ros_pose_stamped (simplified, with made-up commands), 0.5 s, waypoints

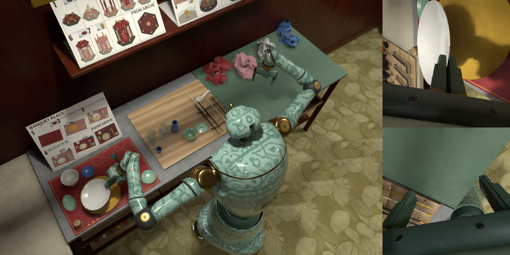R 413 -415 233, 1 0 -100, -76 -66 -1, 99. L 401 612 117, 9 69 -72, -13 -71 -70, 3. Base. Camera -305 665 1627, 42 -33 -84, -58 -81 3
right_pose: {position: {x: 0.4133, y: -0.4152, z: 0.2334}, orientation: {x: -0.910, y: 0.415, z: -0.007, w: 0.003}}
right_gripper: {position: 0.0985}
left_pose: {position: {x: 0.4008, y: 0.6117, z: 0.1166}, orientation: {x: -0.923, y: 0.078, z: -0.015, w: 0.376}}
left_gripper: {position: 0.0028}
base: {forward: 0.0000, left: 0.0000, turn_left: 0.000}

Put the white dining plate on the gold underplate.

right_pose: {position: {x: 0.4133, y: -0.4155, z: 0.2333}, orientation: {x: -0.910, y: 0.415, z: -0.007, w: 0.003}}
left_pose: {position: {x: 0.4083, y: 0.6024, z: 0.0857}, orientation: {x: -0.919, y: 0.074, z: -0.022, w: 0.386}}
left_gripper: {position: 0.0003}
